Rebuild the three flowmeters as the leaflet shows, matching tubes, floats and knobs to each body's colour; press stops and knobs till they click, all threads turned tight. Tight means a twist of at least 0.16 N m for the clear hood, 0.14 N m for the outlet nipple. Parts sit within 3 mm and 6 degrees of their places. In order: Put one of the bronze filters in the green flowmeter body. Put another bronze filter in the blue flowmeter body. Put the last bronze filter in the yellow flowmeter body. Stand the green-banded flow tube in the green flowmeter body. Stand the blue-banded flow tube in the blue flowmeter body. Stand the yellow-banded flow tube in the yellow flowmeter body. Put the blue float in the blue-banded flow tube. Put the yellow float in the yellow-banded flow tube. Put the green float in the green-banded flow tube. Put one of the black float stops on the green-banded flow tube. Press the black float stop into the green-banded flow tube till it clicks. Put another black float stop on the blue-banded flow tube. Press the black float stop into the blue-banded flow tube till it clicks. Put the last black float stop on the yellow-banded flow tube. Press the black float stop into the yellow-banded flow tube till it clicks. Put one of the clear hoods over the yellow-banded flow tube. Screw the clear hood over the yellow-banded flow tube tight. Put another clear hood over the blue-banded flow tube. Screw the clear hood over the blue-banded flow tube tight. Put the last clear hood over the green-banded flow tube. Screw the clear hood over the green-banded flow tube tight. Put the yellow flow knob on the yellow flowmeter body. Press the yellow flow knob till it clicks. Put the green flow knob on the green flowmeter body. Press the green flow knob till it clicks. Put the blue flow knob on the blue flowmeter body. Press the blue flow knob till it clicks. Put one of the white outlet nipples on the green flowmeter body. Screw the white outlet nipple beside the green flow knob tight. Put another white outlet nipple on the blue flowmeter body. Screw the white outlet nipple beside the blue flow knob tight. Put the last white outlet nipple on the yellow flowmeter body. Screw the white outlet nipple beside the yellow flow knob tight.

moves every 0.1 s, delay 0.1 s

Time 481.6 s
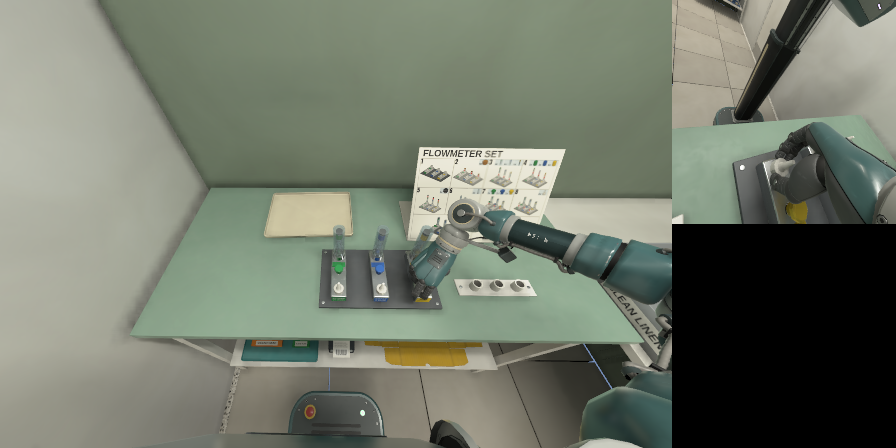C550 R556645312502600498421500439019t517529624i523563625m507564625r490542556l478542551e612567269

R497499500502533501500t501500499i500502500m500503500
Rt501501499i500503500m500504500
Rt501501499i500504500m500504500
Rt501499500i500506500m500505500r500500502l501500501
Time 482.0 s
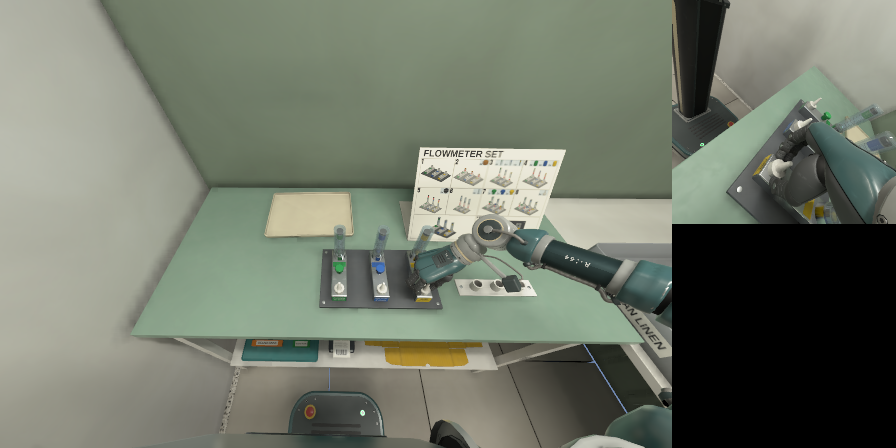C550 R556645313500600499401500485026t517524624i524565625m507566625r491541557l478542552e617565257

R499499498t499499500l501499503
R499499498500490500500t499498500r499499506l500499503
R499500499500470500500t498499500l500498505
R499500500500452500500r499500504l500500503e484506539
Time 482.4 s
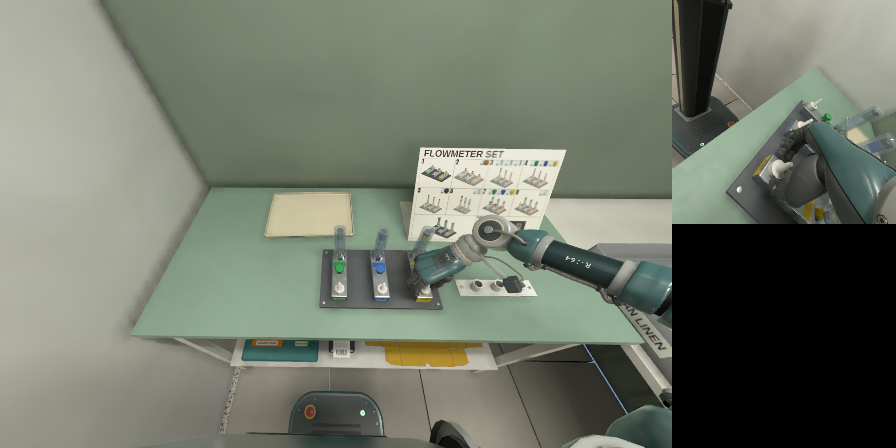C550 R556645313500600499402500480033t516522624i524571625m507571625r491541560l478541554e617565258

R499500500500445500500t499500500r500500502l500500502
R500499499500444499500r500500502l500500502
R500499498500444499500
R500499499500444499500e477499535
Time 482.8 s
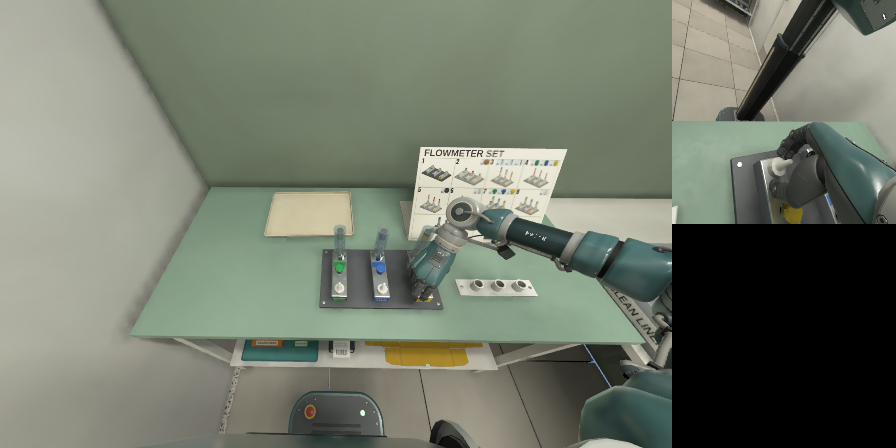C550 R556645312500600500439500420034t515522624i524571625m507571625r490540565l478540558e610567273

R499500499500444499500r500500501l501499501
R499499499500444499500
R499500499499444499500
R500499499499445499500e486494517
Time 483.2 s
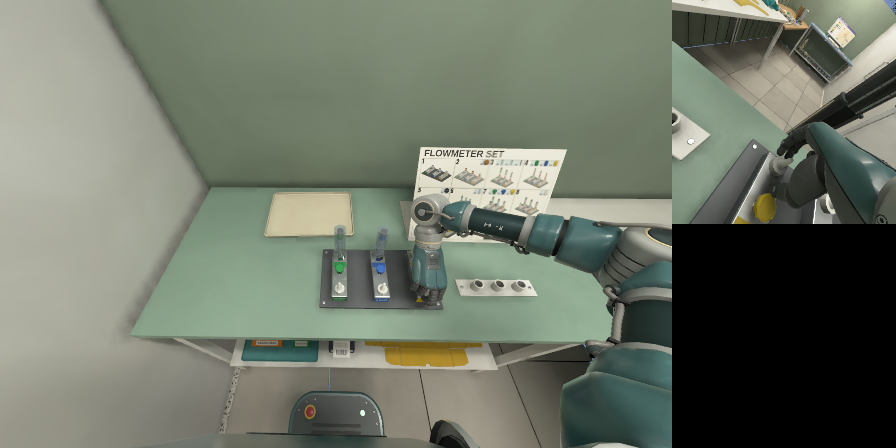C550 R556645312500600500514500401034t515522624i524571625m507571625r490540566l479539560e602567285

R500499499500445499500e487484516
R500499499500445500500
R499500499500444500500e495486506
R499500499500445500500
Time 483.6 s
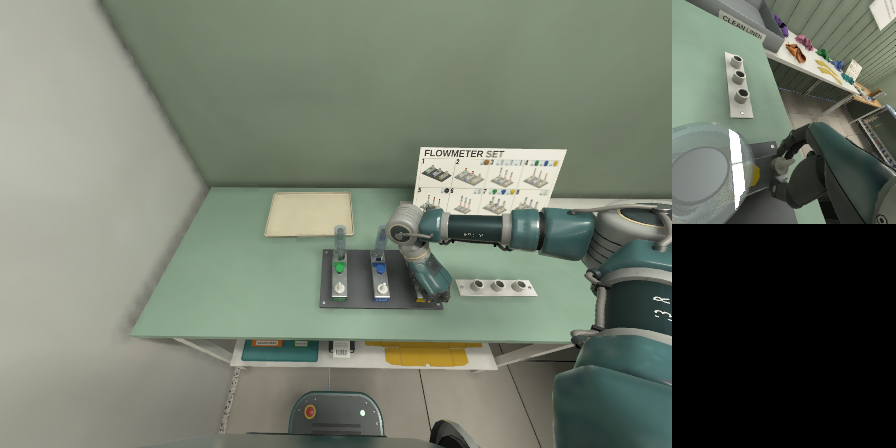C550 R557645313500600500580500440034t515522624i524571625m507571625r490540566l479539560e598563291

R499499499500445500500
R499499498500445500500t500505500i500495500m500496500
R499500499500445500500
R498500499500452500500i500495500m500496500e521495476
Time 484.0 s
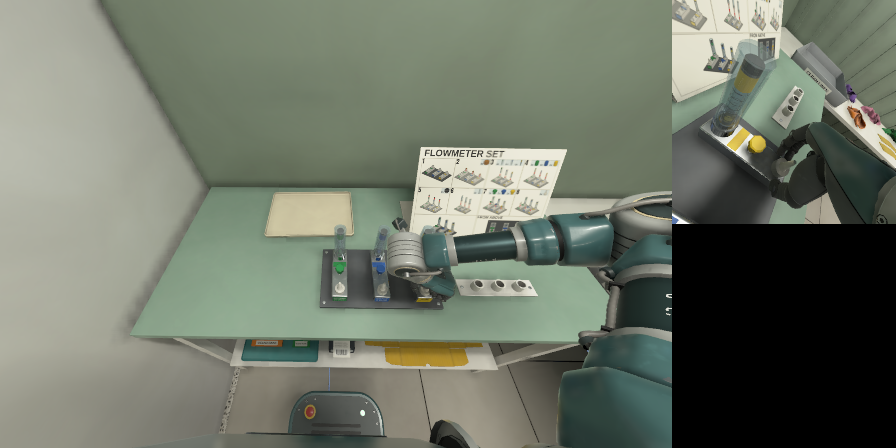C550 R557644313500600499599500515032t515523624i524570625m507570625r490540566l479539560e600558289

R498500499501466500500t500504500i500495500m500496500
R499500499501480500500i500495500m500501500
Rt500504500i500495500
R498499499500498500500t500501500i500499500m500499500
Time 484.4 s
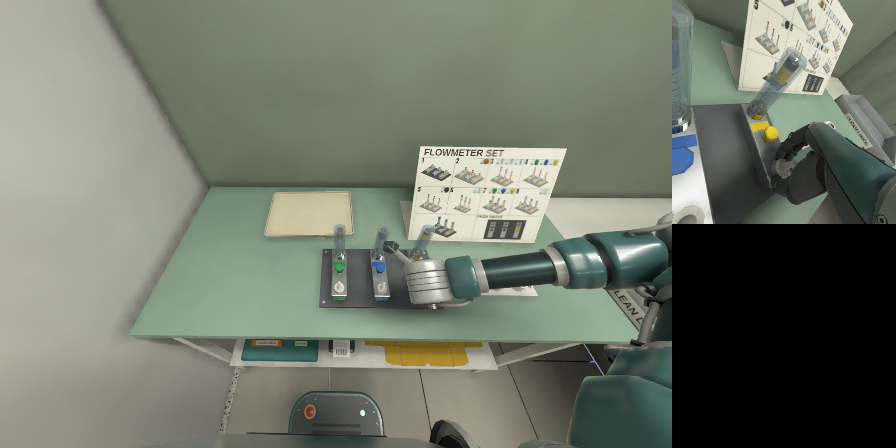C550 R556644313500600500578500562022t515528624i524564626m507566625r490540566l479539560e606556282

Rt500507498i499497498m500495499r500500498l500500499
Rt501508498i499496498r500500497l501500497
R500500499500510500500t501509497i499495498m499495498
R500500499500531500500i499495499r500500497l501501497e490516512
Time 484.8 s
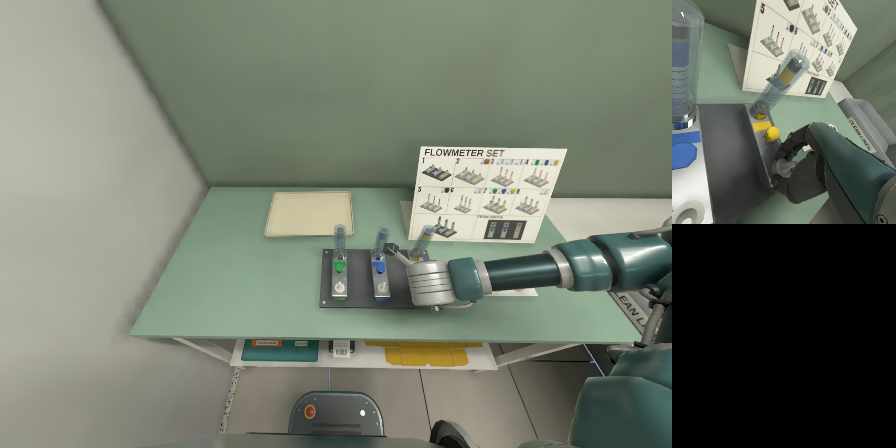C550 R556644313500600499577500564020t515530624i524563625m507566625r490540565l479539558e606556281

R499500499500547499500t500510498i499494499m500495499r500500497
R499499499500551499500t501511498m500494499l500500498
R499499499500548499500t501512497i499493498m500493498r500500497l500500498
R499500498500544500500t501513496i499492497m499492497l500500498e490504510
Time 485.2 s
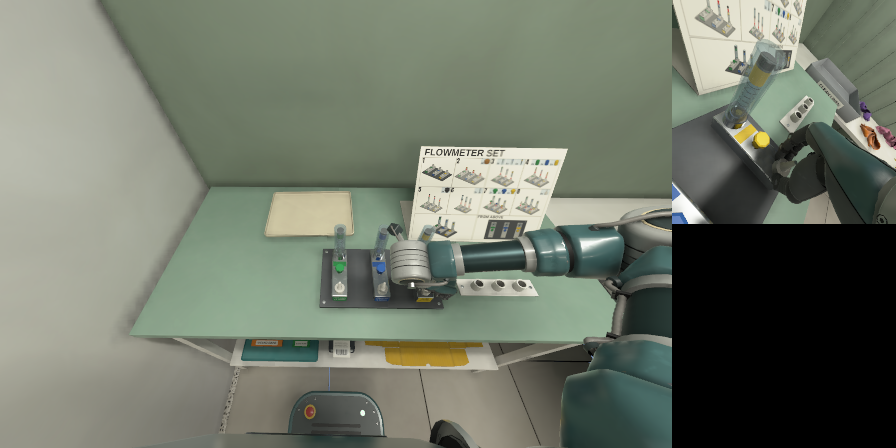C550 R557644313500600499599500514019t515530624i524563625m506566625r490540561l479540555e601562287

R499500498500542500500r500501497l500501498e492495509
R498499498500541500500l500501498
R498499498500541500500m500492497r500501498l500501498
R498499498500541500500
